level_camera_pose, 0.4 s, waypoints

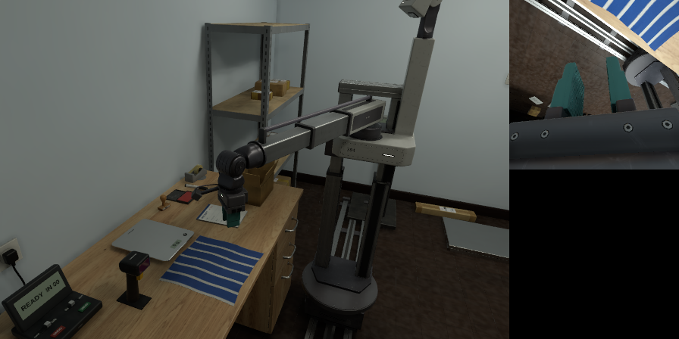R -55 563 866, 0 100 0, -39 0 92, 28. Base. Camera 1647, 1 42 91, 100 -3 0
R486641467500600500461500592028 B500500500

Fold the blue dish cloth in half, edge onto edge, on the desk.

R486668467
